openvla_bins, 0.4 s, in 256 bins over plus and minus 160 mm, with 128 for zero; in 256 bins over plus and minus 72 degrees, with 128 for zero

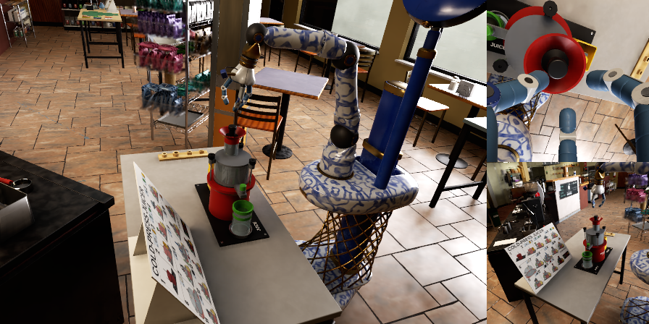R -33 -209 1210, -30 80 51, -15 -57 80, 41, tips 0 -29 146, 25 14 146, -25 14 146. Base. Camera 878, 9 -86 -50

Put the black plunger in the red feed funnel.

done
